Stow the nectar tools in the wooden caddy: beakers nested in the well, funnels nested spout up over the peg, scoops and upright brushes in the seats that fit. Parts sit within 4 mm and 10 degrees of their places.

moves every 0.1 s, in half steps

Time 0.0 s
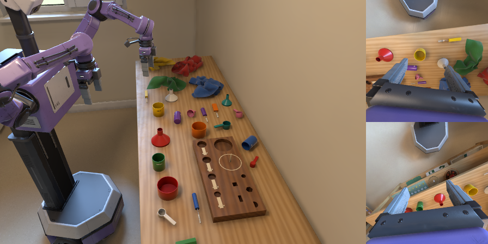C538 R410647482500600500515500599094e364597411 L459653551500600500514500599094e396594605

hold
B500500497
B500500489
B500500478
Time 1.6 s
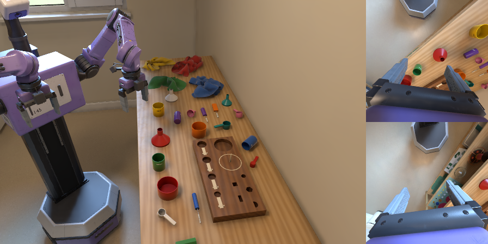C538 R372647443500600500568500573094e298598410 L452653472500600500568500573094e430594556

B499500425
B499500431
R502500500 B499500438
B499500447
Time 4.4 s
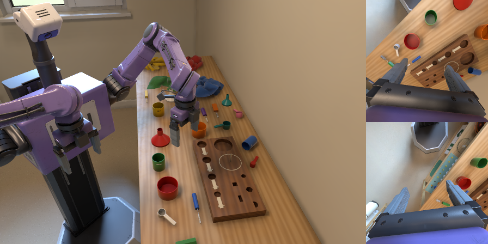C538 R426647390500600500563500577094e351597354 L503653424500600500563500577094e477594504

hold
L518510525500484502500 B500500500
L532516556497466504460
L550524593497444504460
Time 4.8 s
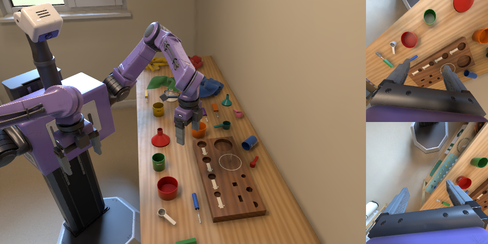C538 R426647390500600500563500577094e351597354 L507655429499600499554501584067e477594507

L562532615495430505466e500518589
L573538627495424507500e499526595
L574540630495420507500e497532595
L574540630497420508500e492532586
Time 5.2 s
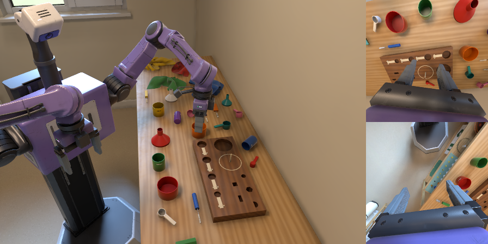C538 R427647390500600500563500577094e351598354 L519661450496600495513506599053e477598522

L572542629497420508500e492532578
L575542628497420506500e506566590
L575544628497422506500e526620603
L575548628499422506500e536666605
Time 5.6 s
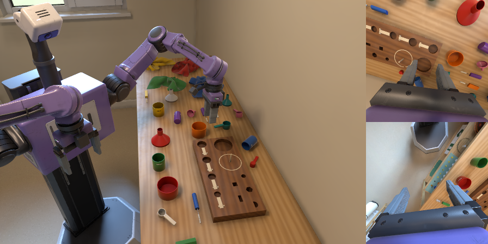C538 R426647390500600500563500577094e351598354 L531668471496599490468508594048e478608538

L576552630497420508500e528680590
L576554630497420508500e514668565
L575554628497420508500e505648543
L575556628499420506500e496616526
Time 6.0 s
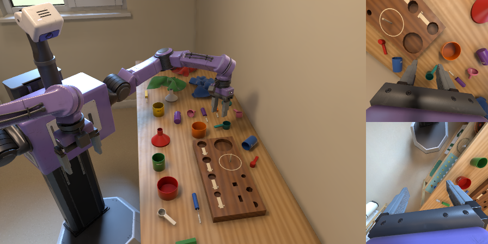C538 R426647390500600500563500577094e351598354 L543677492496599485429508570048e481637551

L574558630499420506500e491584517
Re500500500 L576560632499420506500e490550513
L576558630497422506500
L574560630499422506500
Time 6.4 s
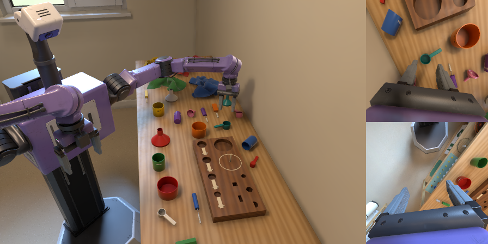C538 R426647390500600500563500577094e351597354 L556687514499598482405505531048e480648553

L575558628497422506500
L571558623499426506500
L568556616497430506500
L558544594500444502500
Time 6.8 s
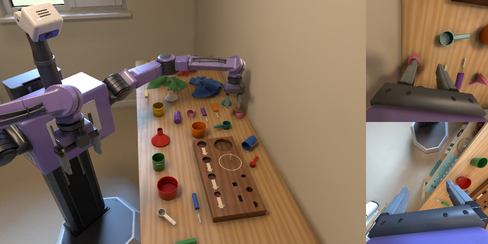C538 R426647390500600500563500577094e351597354 L567697534502598481401500489048e482645551

L543530570500456500500
L526514541
L513504518500488498500
hold
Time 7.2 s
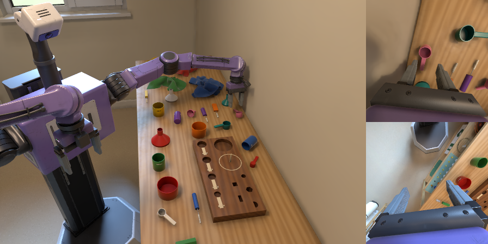C538 R426647390500600500563500577094e351597354 L572700541505598481403500474048e485641547

L504500503
hold
hold
hold
L496512499502504500500
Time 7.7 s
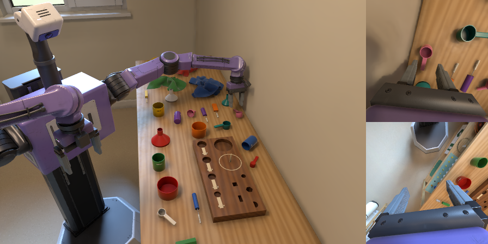C538 R426647390500600500563500577094e351597354 L572700541505598481403500474048e485641546

L492526499502506500500
L492538499
L496540499500504500500e499518504
L498536500e500514500
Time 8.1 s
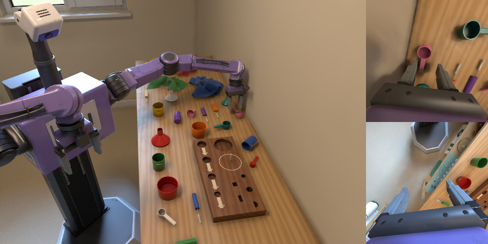C538 R426647390500600500563500577094e351597354 L571705541505598482403500477048e485642547

L498528500
L500518500
L500510500
L500504500
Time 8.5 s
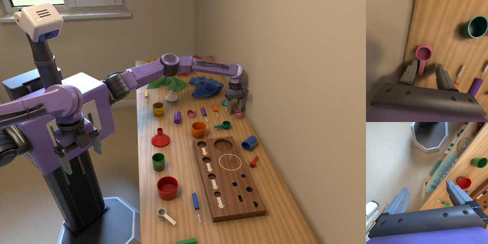C538 R426647390500600500563500577094e351597354 L571709541504598482403500477048e485643547

hold
hold
L500500500500500500460
L500500500500500500460
L500500500500500500460
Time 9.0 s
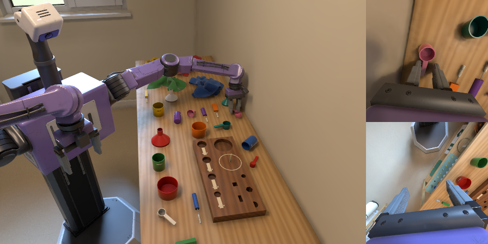C538 R426647390500600500563500577094e351597354 L571709541504598482403500477015e485643547

L500498500500500500484
L500500500
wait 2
L494472489500510498500
L488444474503522496500
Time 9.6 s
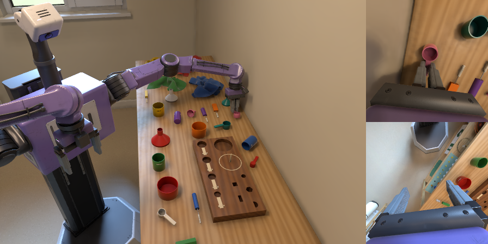C538 R426647390500600500563500577094e351597354 L571709541504598482402500478012e485643547

L476428446503546492500
L468432424506566489500
L460444408506580487500
L459454402506584487500
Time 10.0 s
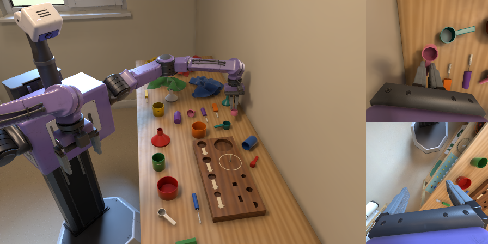C538 R426647390500600500563500577094e351597354 L566697530505598483401507510012e481647552

L457466402506586489500
L457472400506586489500
L457480402506588489500
L457484400504588488500
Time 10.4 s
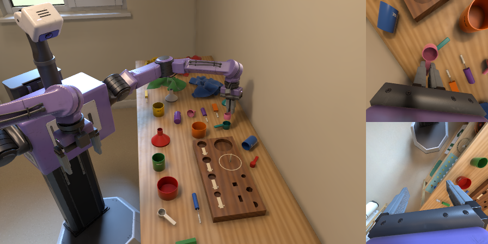C538 R426647390500600500563500577094e351597354 L559692513504599485419512557012e480648553

L457488402504586488500
L457490402504586488500
L457492402504586488500
L457492402504586488500
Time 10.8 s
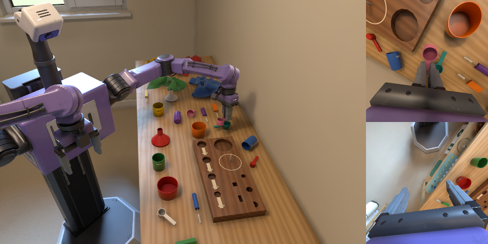C538 R426647390500600500563500577094e351597354 L553690497504599486457514589012e481645552

L459494402504586488500
L459494402504586488500
L459498404504586488500
L459500404504586490500
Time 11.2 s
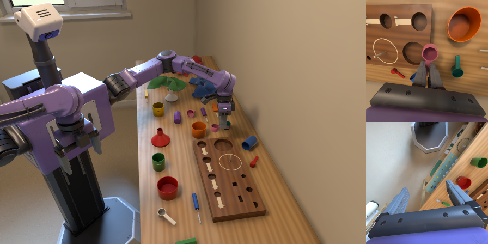C538 R426647390500600500563500577094e351597354 L546689480504599487507513599012e484638547

L459502404504586490500
L459504402502586490500e523468457
L459504402502586490500e524474453
L459506404502586490500
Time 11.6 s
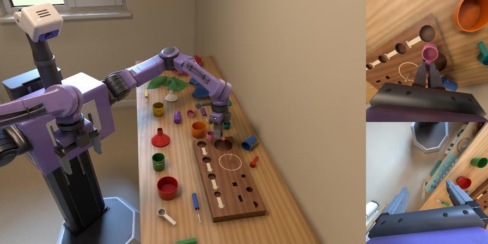C538 R426647390500600500563500577094e351597354 L539690464503599488555509583012e489632540

L461508405502586490500
L461510405500586490500
L460512406500582490500
L463514413500578490500
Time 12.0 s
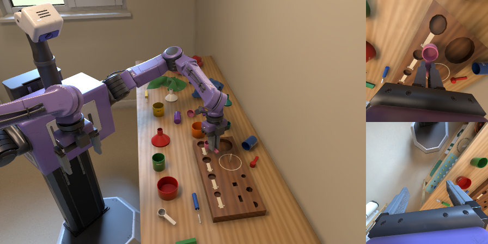C538 R426647390500600500563500577094e351598354 L532691448502599487589504546012e493628529

L469524428499564492500
L476532446499548494500
L487528469500528498500e512512478
hold
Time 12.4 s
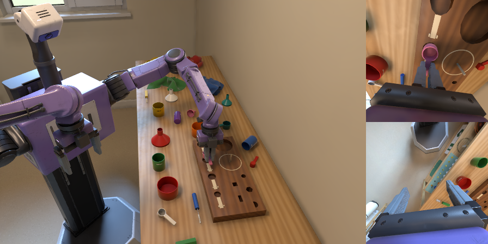C538 R426647390500600500563500577094e351598354 L527696438502599487599500516012e495627522

hold
L500500500498500500500
hold
hold
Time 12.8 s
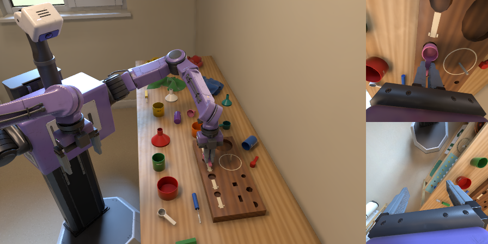C538 R426647390500600500563500577094e351597354 L527697437502599487599500514012e496628522

L500506500
L500512500498498502500
L500518500496498501500
L500520500
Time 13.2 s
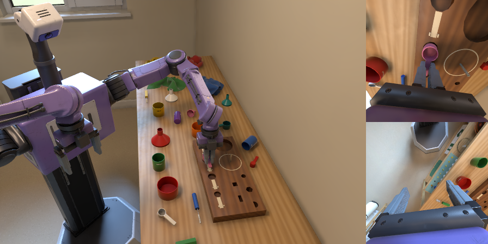C538 R426647390500600500563500577094e351597354 L527698437501599486599501515012e496629522

L500522500
L500524500
L500522500
L500516500
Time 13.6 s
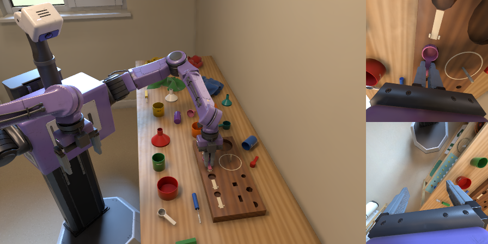C538 R426647390500600500563500577094e351597354 L527702437501599485599501515012e496630522

hold
hold
hold
hold
L500504500500500500514
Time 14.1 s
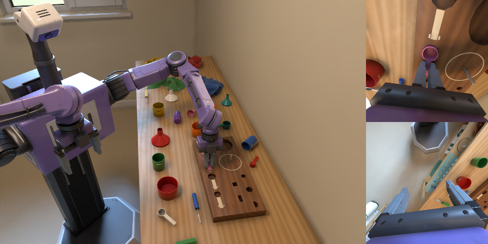C538 R426647390500600500563500577094e351597354 L527703437501599485599501515012e496630522

hold
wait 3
L500498500
hold
hold
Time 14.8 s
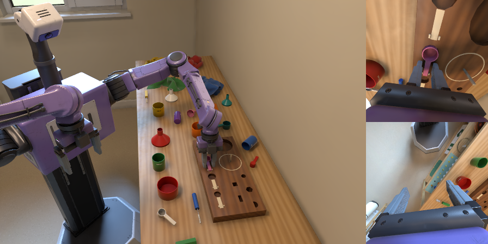C538 R426647390500600500563500577094e351597354 L528703437501599485599501515026e496630522

L493474495500502500500
L482450489502506500540
L454440470504516499540
L424450453508526499540e500468464
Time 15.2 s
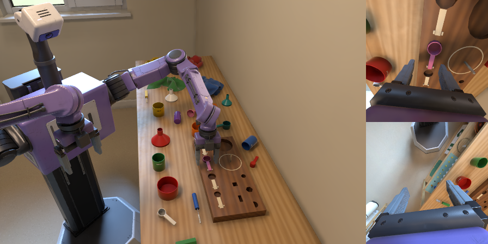C538 R426647390500600500563500577094e351597354 L523696435501599486599500510071e496628521

L401470437511536498532e503468444
L391484432512540498500e503470430
L388494429512540498500e501468419
L390498430512540500500e500474413
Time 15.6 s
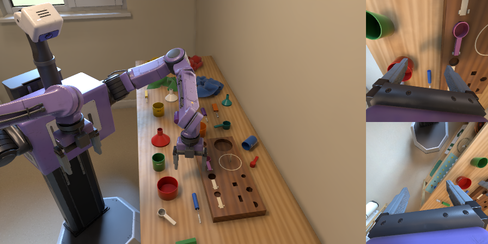C538 R426647390500600500563500577094e351597354 L506693423500600493599499488094e496622511

L391502432512538500500e496478410
L399508437510536500500
L415512448508530499500
L436514459506524499500
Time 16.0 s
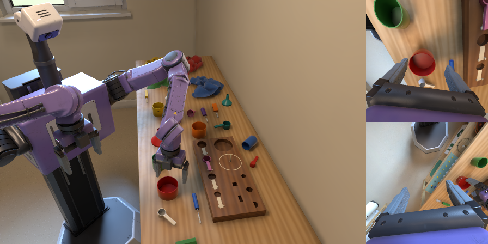C538 R426647390500600500563500577094e351597354 L489694413500600500595500468094e495619496

L463510476
hold
hold
hold
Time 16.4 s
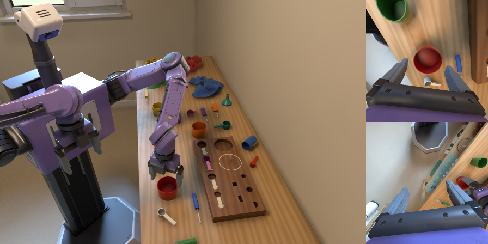C538 R426647390500600500563500577094e351597354 L486695411500600501593500464094e494618491

L502516502
L504532503
L504546503e511526496
L504546503
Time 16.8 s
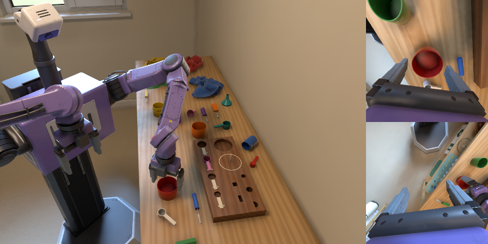C538 R426647390500600500563500577094e351597354 L486701411500600501593500464094e495620491

L502538500
L502528502
L500518500
L500510500
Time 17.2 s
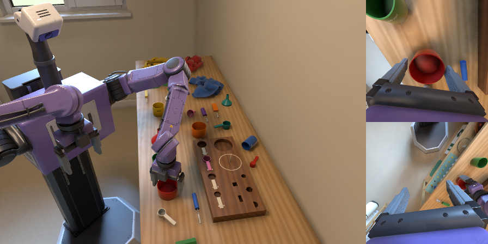C538 R426647390500600500563500577094e351597354 L487705411500600501593500464094e496623490

hold
hold
hold
L500500500500500500460
